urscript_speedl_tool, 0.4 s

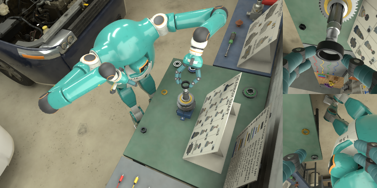R -234 835 692, 13 89 43, -90 -8 44, 72, tips 0 -45 146, 12 44 147, -12 45 146. L 60 843 650, -36 80 -49, 89 13 -44, 41, tips 0 26 147, 12 -28 149, -12 -37 146. Base. Camera 1907, -15 80 58, 98 19 0

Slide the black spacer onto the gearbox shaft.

speedl(in_tool([0.000, 0.000, 0.000, 0.00, 0.00, 0.00]), a=5) # right
rq_move(108) # right
set_thumb([0.000, 0.000, 0.000]) # right
set_index([0.000, 0.000, 0.000]) # right
set_middle([0.000, 0.000, 0.000]) # right
speedl(in_tool([0.017, 0.003, 0.018, 0.06, -0.06, 0.00]), a=5) # left
rq_move(201) # left
set_thumb([0.000, 0.000, 0.000]) # left
set_index([0.000, 0.000, 0.000]) # left
set_middle([0.000, 0.000, 0.000]) # left
set_base([0.000, 0.000, 0.000])
